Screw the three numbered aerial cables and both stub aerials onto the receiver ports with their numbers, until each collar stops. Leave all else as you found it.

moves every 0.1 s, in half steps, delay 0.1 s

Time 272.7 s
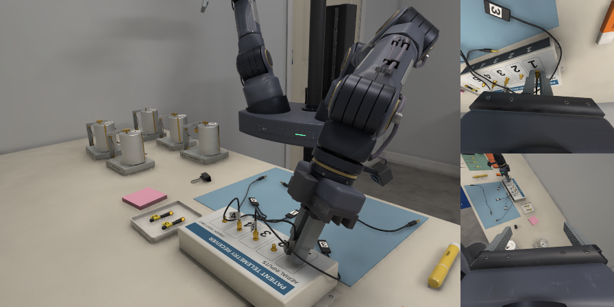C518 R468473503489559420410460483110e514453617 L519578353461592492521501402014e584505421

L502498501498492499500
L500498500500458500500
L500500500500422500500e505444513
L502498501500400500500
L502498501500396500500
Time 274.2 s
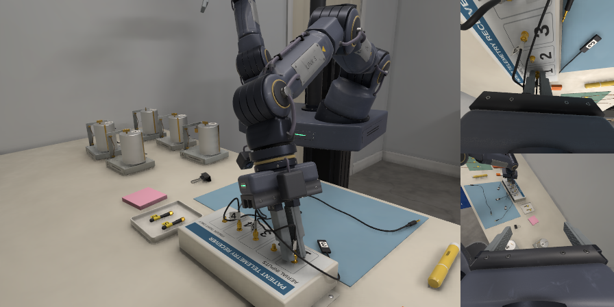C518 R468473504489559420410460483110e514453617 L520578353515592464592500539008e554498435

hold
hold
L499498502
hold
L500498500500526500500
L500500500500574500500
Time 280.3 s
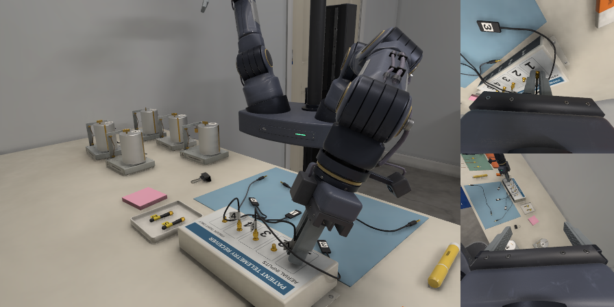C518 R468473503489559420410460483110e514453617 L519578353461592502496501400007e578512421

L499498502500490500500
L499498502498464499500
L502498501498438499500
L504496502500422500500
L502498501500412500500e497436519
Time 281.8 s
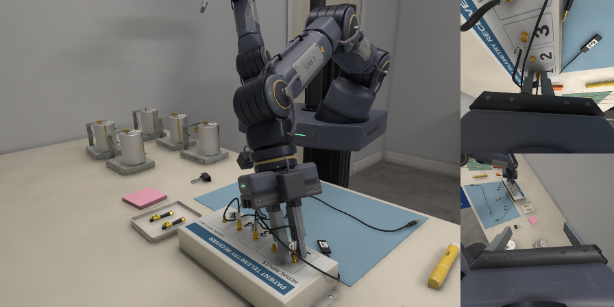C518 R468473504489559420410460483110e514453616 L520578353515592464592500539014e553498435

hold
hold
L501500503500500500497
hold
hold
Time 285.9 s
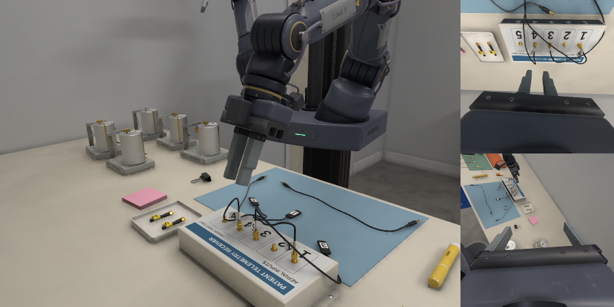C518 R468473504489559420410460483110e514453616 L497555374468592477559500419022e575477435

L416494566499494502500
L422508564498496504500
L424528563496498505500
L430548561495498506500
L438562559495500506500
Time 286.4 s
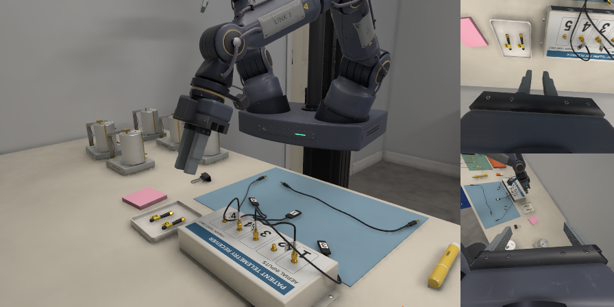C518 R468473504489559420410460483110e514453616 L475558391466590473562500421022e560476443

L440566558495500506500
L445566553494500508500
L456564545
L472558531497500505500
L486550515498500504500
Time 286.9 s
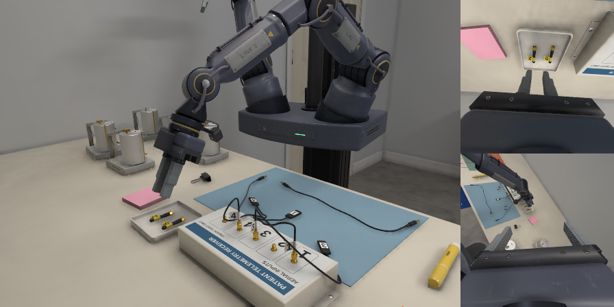C518 R468473504489559420410460483110e514453616 L460576404462587470562500421022e545483449

L497540505
L502526501
L503514499
L503504499
hold
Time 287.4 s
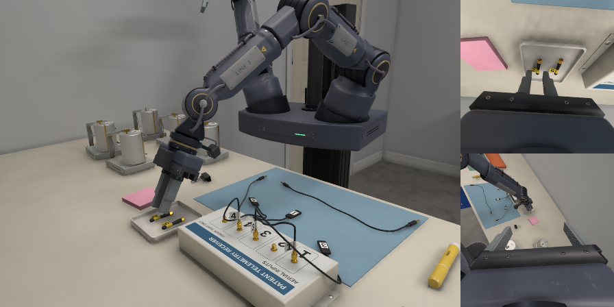C518 R468473504489559420410460483110e514453616 L459584405461587469562500421022e541488450

hold
hold
hold
hold
L504498500
hold
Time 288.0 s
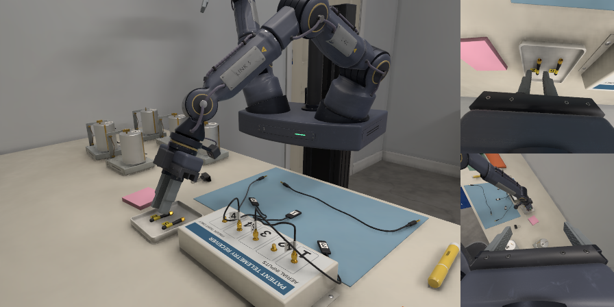C518 R468473504489559420410460483110e514453616 L459584405461587469562500421022e541488450

hold
hold
L502506501
L502514501
L502516501
L502512501
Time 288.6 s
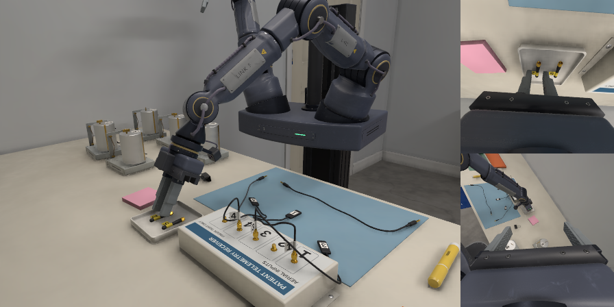C518 R468473504489559420410460483110e514453616 L460586405461587469562500421022e541489450

L502506501
hold
hold
L502498501500500500478
hold
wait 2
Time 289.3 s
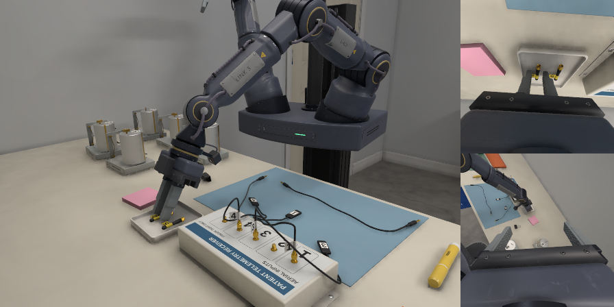C518 R468473504489559420410460483110e514453616 L459587405461587469562500421020e540490450

hold
hold
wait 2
L502488501
L504476502
L507458504
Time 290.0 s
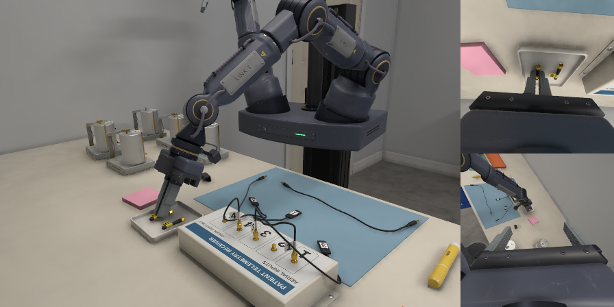C518 R468473504489559420410460483110e514453616 L459586405461587469562500421006e540490450

L515446505500502500500
L536446509
L560456514500502500500
L583468521500504500500
L599478526
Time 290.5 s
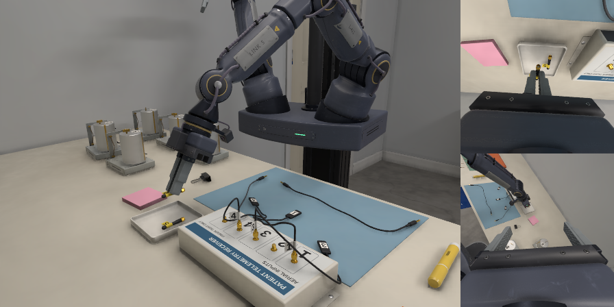C518 R468473504489559420410460483110e514453616 L469574408460586469561500421006e548478451

L608486526500504500500
L609490527
L609500527501502498500
L605512527501502498500
L605522527500504500500
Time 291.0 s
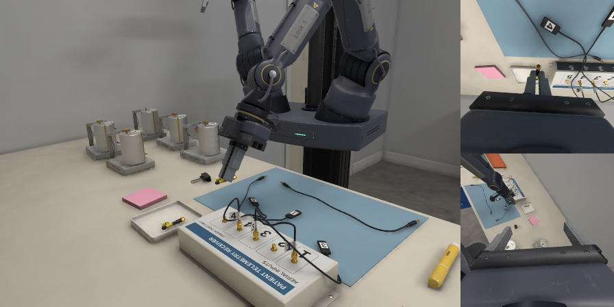C518 R468473504489559420410460483110e514453616 L497572415459586471558500419006e563461455

L605528527
L599532526
L593534523501502498500
L572536517e487508498
L547538512e473518496
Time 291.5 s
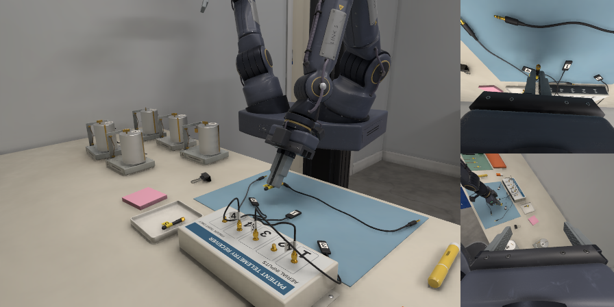C518 R468473504489559420410460483110e514453616 L523580421459586472556500417006e567457458

L523534507e467522495
L510528503e470522494
L502518501e480516495
L500510500e490510497
Le496504498
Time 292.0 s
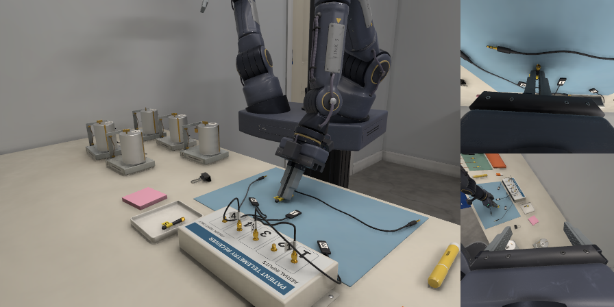C518 R468473504489559420410460483110e514453616 L527588422459587472556500417006e561461457

L502500501
hold
hold
L502500501500502500514
hold
hold
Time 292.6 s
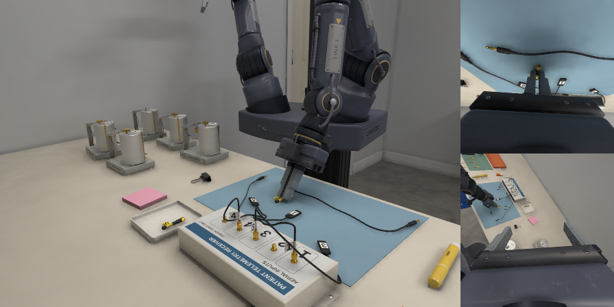C518 R468473504489559420410460483110e514453616 L527588422459587472556500417006e560462457

hold
hold
hold
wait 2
L500498504503500499500
L504494506509500491500
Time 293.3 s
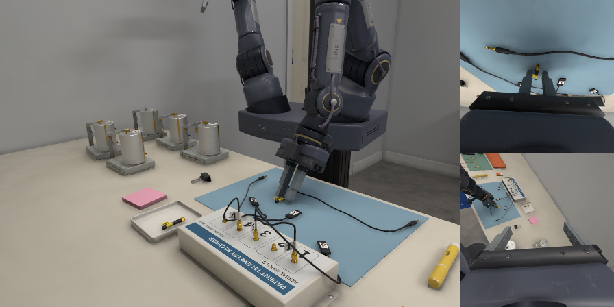C518 R468473504489559420410460483110e514453616 L527588422459587472556500417020e561462457

L508492506513500482500
L510490503517498475500
L509490500520498468500e579512448
L509488500521500466500e550520458
L506492505530502457500e508532466
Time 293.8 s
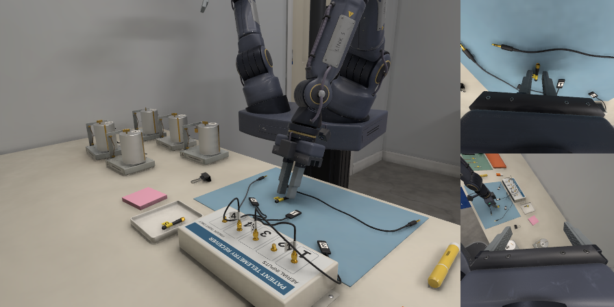C518 R468473504489559420410460483110e514453616 L528586422476596483557500418020e576461448

L505494504538500445500
L503496508544500437500
L504496506545500435500
L505496507547500432500
L506496505544500433500
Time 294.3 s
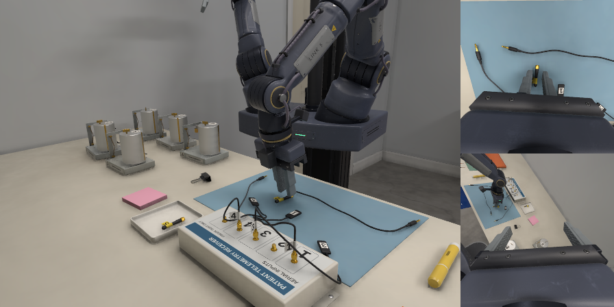C518 R468473504489559420410460483110e514453616 L529585423525595517556500417020e567476439

L505498504540500442500
L505498504531500455500
L505498503517500470500
hold
hold
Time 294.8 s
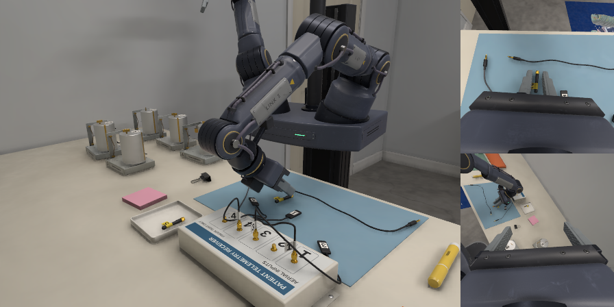C518 R468473504489559420410460483110e515453616 L529584424562566543557501418020e548504437

hold
hold
hold
L500502500
hold
hold
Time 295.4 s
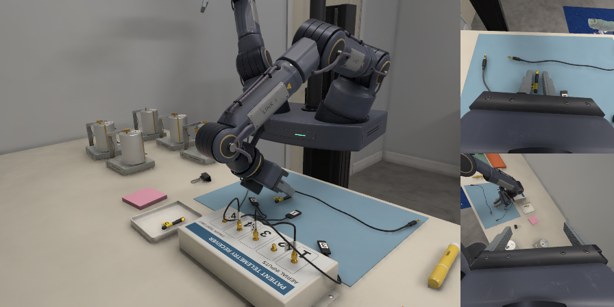C518 R468473504489559420410460483110e514453616 L529584424563565543556500417020e547506437

hold
L504504502500504500500
L505510503500506500500
L504512502
L504510502
L502508501
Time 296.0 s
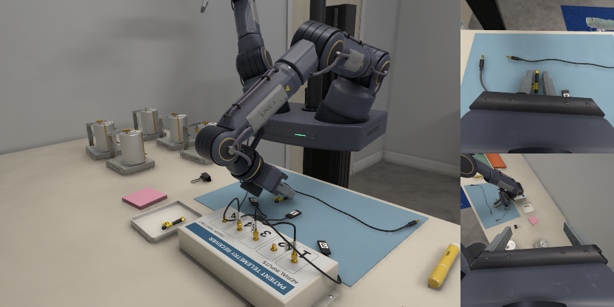C518 R468473504489559420410460483110e514453616 L530586424564565541554500416020e547507438

L502506501
L502504501
hold
hold
L502502501500500500480
hold
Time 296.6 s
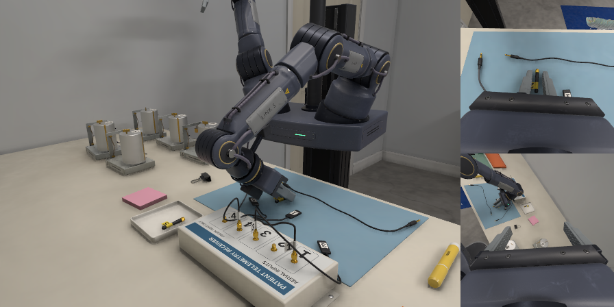C518 R468473504489559420410460483110e514453616 L530587424564564541554500416020e546508438

hold
hold
hold
hold
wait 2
L503492499497500505500
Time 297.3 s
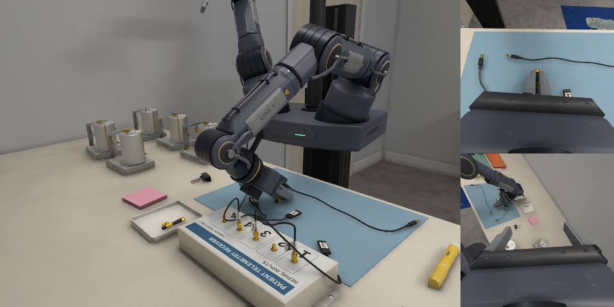C518 R468473504489559420410460483110e514453616 L530587424565564542554500416006e546508438

L502478496493500510500
L500458491487500518500
L499446484481498524500
L499446470474492530500
L501458458469486532500
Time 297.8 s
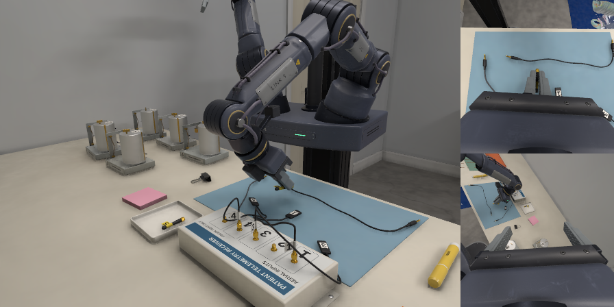C518 R468473504489559420410460483110e514453616 L529579421554577534555498417006e552494438

L501470443464482533500
L502482432462478532500
L504486428460476532500
L504486428457474533500
L502488432459476533500
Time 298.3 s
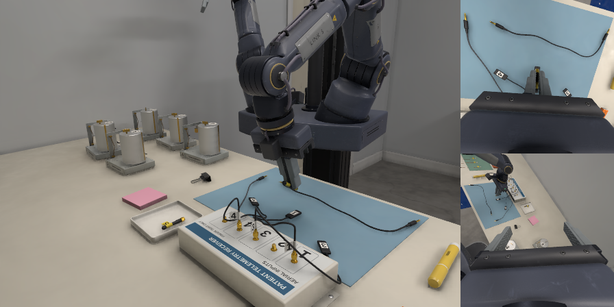C518 R468473504489559420410460483110e514453616 L529573405523597511571491431006e566476439

L501488429458476535500e548462510
L501488429457476533500e541466511
L502488432458476531500e526472515
L500490431459476533500e512476517
L500490433459478533500e495482520
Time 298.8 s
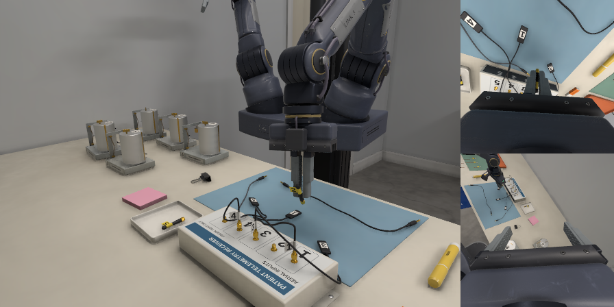C518 R468473504489559420410460483110e514453616 L530570384493596472589494455006e578465443

L490496435459480529500e468494520
L475502441464486523500e439508519
L463510448470492516500e417520519
L455510456472498511500e410530520
L456508463480500508500e429534514
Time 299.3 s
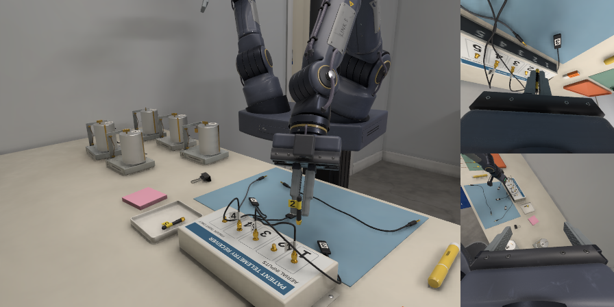C518 R468473504489559420410460483110e514453616 L524571370480581445594500466006e567466447

L461504470489500504500e456530503
L469502476e480526490
L477500480e495520487
L483500485e500516487
L489498490e500510491
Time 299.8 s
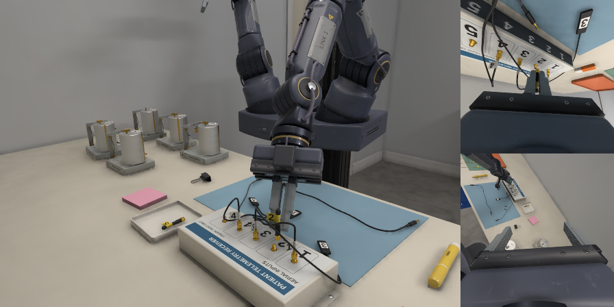C518 R468473504489559420410460483110e514453616 L514572362478577440594500466006e557474447

Le500504496
L500498500
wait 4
L501498503
hold
hold
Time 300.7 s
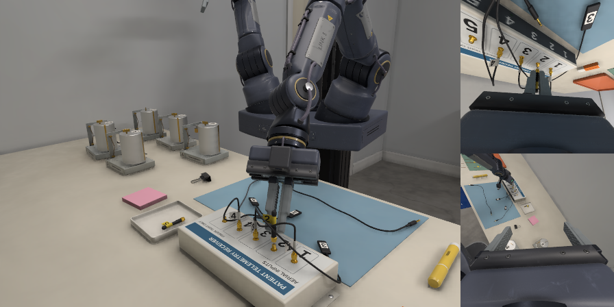C518 R468473504489559420410460483110e514453616 L514572362478577440594500466006e557474446

hold
L502502501
L502506501
L503508499
L502506501
L502504501
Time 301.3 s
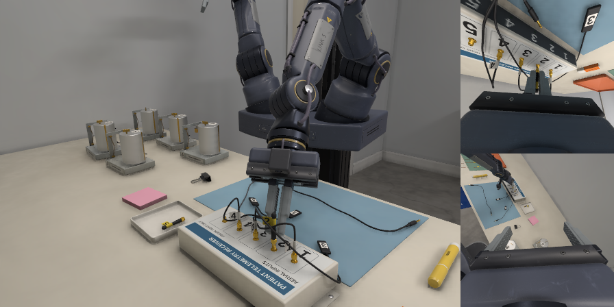C518 R468473504489559420410460483110e514453616 L514573362478577440594500466006e557475446

L502502501
hold
hold
L502502501500512500500
L502502501500526500500
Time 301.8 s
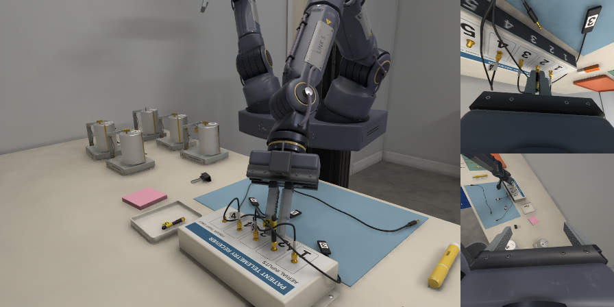C518 R468473504489559420410460483110e514453616 L514574361478577440594500465006e556475446

L504504502500540500500
L503506504500550500500
L504506502500554500500
L502504501501556498500e638566432
L502504501501558498500e618582446
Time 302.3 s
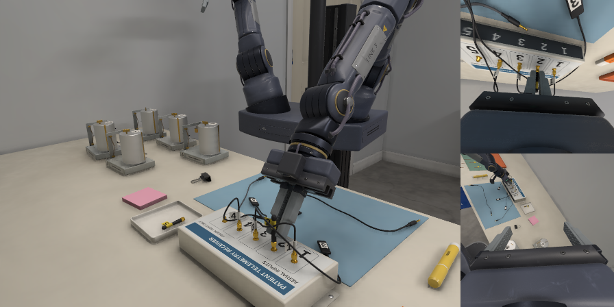C518 R468473504489559420410460483110e514453616 L514574361452577457568500426006e590483428

L500504500500560500500
L500502500500558500500
L500502500498554499500
L502502501497542501500
L502502501499530502500
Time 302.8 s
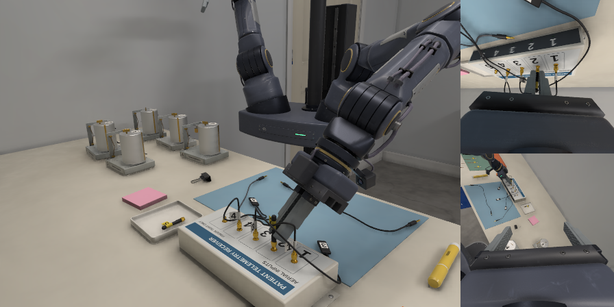C518 R468473503489559420410460483110e514453616 L514574361437576484525501403006e606505420

L502498501500516500500
L501494503
L501494503498502499500
hold
L502492501
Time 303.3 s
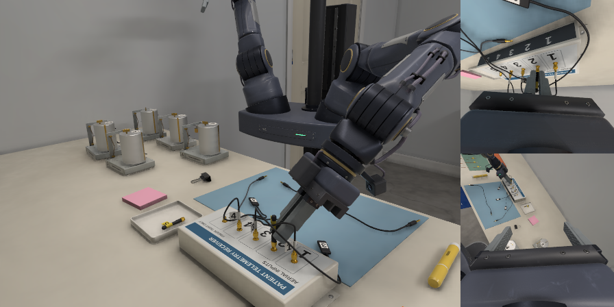C518 R468473503489559420410460483110e514453616 L514574361436576489517500402006e606507420

hold
L501498503
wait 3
L501498503500500500510
L501496503500500500508
L502494501
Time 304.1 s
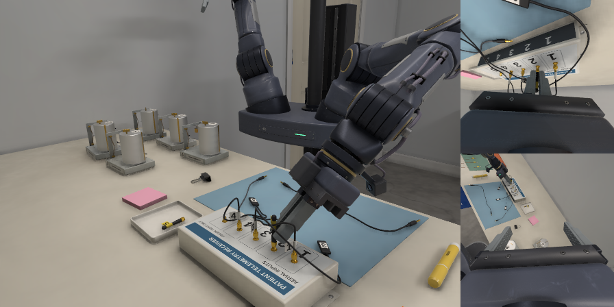C518 R468473503489559420410460483110e514453616 L514574361436576489517500402006e606507420

L502492501
hold
hold
hold
L505494503
L511486505
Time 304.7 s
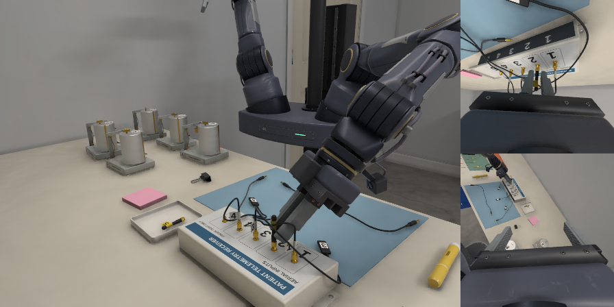C518 R468473503489559420410460483110e514453616 L514573361436576489517500402014e606507420

L513478504502500492500
L509470504503500481500
L503466504506496470500
L498464504510488458500
L492474503511464459500
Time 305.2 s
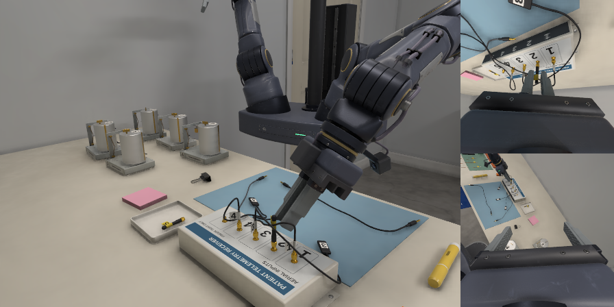C518 R468473503489559420410460483110e514453616 L517567361447584490519500402014e602500421

L487486503511434470500
L490496502509412482500
L493500501504404491500
L494500499502402496500e445478522
L496500498500404500500
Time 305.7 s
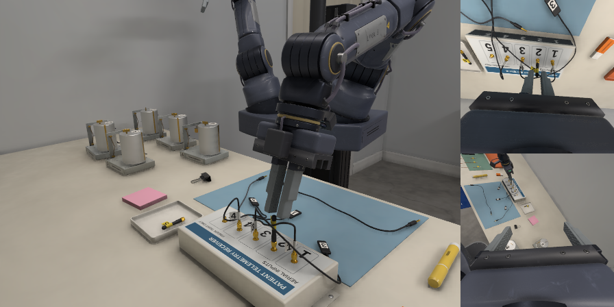C518 R468473504489559420410460483110e514453616 L514564361478595478572500430014e582488427

L499502497500402500500
L501500498500402500500
L501500498500410500500
L501500498500420500492
L503500499498444499500
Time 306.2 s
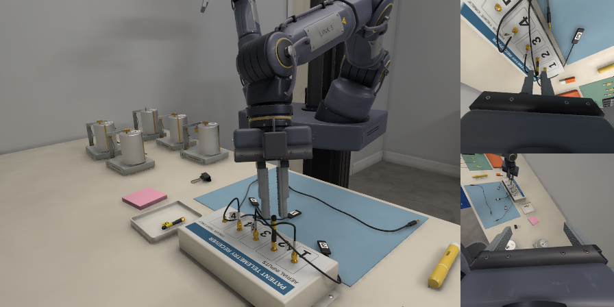C518 R468473504489559420410460483110e514453616 L513565360505595470598500517014e563491432

L502500501498470499500
hold
L502500501500504500500
L502500501502536501500
L500500500502582501500e561468485
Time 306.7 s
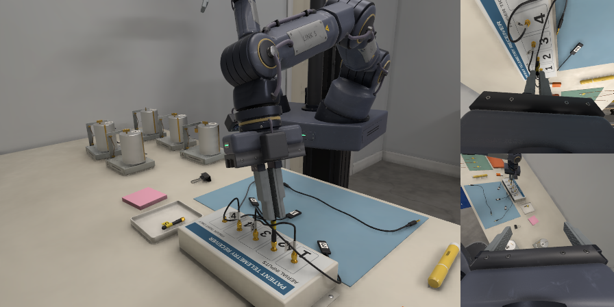C518 R468473504489559420410460483110e515453617 L513565360511595471593500536007e560493433

L499500502500612500500
L499500502500620500500
L498500504500620500500
L498500504500616500500
L498500504500614500500
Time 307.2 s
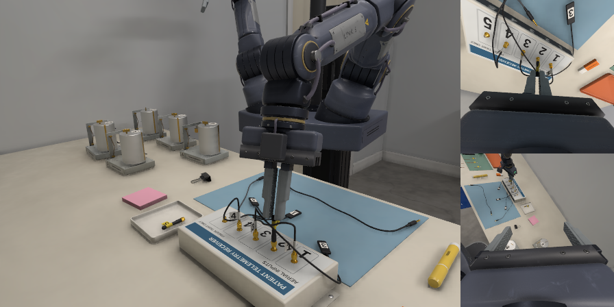C518 R468473504489559420410460483110e514453616 L513565360483595474584500445007e578488428

L498500504500612500500
L500500504500594500507e496564480
L500500504500556500500
L501500503500522500500
L501500503500502500500
